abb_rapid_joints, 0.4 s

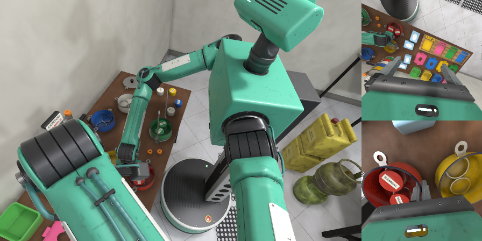R joints 62 -1 -106 77 -116 70 11, 464 128 802, 1 1 -100, 97 -25 1, 4. L joints 152 73 -129 119 113 -101 42, 427 404 1313, 1 1 -100, 0 100 1, 110. Torso joints 775. Base. Camera 303 505 1747, -7 -62 -78, -99 -6 13
T_ROB_R: MoveAbsJ [62.0,-1.4,-105.8,76.8,-116.2,70.1,11.3], vmax, fine, tool0;
T_ROB_R: g_MoveTo 4.0;
T_ROB_L: MoveAbsJ [152.3,73.3,-129.2,119.1,113.2,-101.3,42.2], vmax, fine, tool0;
T_ROB_L: g_MoveTo 110.0;
Set_torso [774.8];
Set_base [0.0,0.0,0.0];

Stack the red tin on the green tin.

T_ROB_R: MoveAbsJ [67.1,0.5,-102.6,84.7,-112.9,75.5,14.0], vmax, fine, tool0;
T_ROB_R: g_MoveTo 1.0;
T_ROB_L: MoveAbsJ [152.4,73.3,-129.2,119.2,113.2,-101.3,42.3], vmax, fine, tool0;
